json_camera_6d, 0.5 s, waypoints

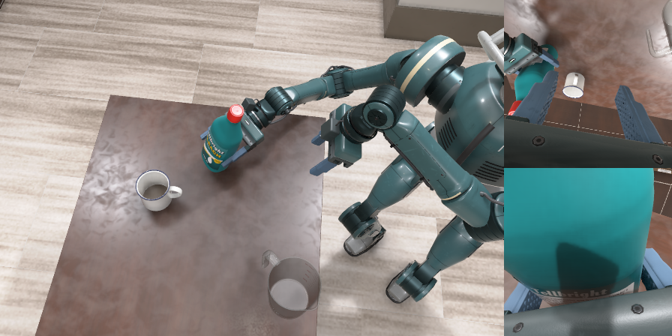R -95 -48 1256, -79 61 -5, -61 -77 17, 82. L 137 -26 1010, -45 39 81, -11 87 -48, 64. Camera 1197, 3 -48 -88
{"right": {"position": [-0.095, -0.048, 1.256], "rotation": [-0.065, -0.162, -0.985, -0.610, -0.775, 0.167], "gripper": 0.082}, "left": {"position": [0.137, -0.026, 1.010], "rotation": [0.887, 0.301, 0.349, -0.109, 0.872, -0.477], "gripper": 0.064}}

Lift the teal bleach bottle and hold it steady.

{"right": {"position": [-0.005, 0.036, 1.201], "rotation": [0.153, -0.094, -0.984, -0.772, -0.633, -0.060], "gripper": 0.074}, "left": {"position": [0.139, -0.026, 1.010], "rotation": [0.887, 0.302, 0.350, -0.109, 0.872, -0.477], "gripper": 0.064}}
